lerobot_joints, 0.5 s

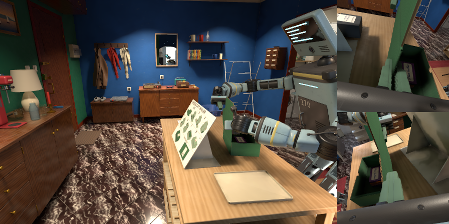R joints 94 45 -81 72 -31 63 -85, 578 -164 1024, 0 93 -37, 100 0 0, 0. L joints 76 38 -59 81 -55 61 -72, 550 94 987, -1 -93 -38, -100 1 1, 7. Torso joints 462. Base. Camera 786 1101 1351, 12 -95 -28, -99 -12 -1
{"right_j1.pos": 94.1, "right_j2.pos": 45.4, "right_j3.pos": -81.4, "right_j4.pos": 72.4, "right_j5.pos": -31.3, "right_j6.pos": 63.1, "right_j7.pos": -85.1, "right_grip.pos": 0, "left_j1.pos": 75.8, "left_j2.pos": 38.4, "left_j3.pos": -58.9, "left_j4.pos": 80.9, "left_j5.pos": -54.7, "left_j6.pos": 60.5, "left_j7.pos": -71.6, "left_grip.pos": 6, "t1.pos": 461.9, "forward.pos": 0.0, "left.pos": 0.0, "turn_left.pos": 0.0}

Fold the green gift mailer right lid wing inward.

{"right_j1.pos": 88.7, "right_j2.pos": 49.0, "right_j3.pos": -81.2, "right_j4.pos": 80.5, "right_j5.pos": -32.5, "right_j6.pos": 57.1, "right_j7.pos": -86.8, "right_grip.pos": 17, "left_j1.pos": 75.8, "left_j2.pos": 38.5, "left_j3.pos": -59.0, "left_j4.pos": 81.0, "left_j5.pos": -54.8, "left_j6.pos": 60.3, "left_j7.pos": -71.5, "left_grip.pos": 0, "t1.pos": 461.9, "forward.pos": 0.0, "left.pos": 0.0, "turn_left.pos": 0.0}
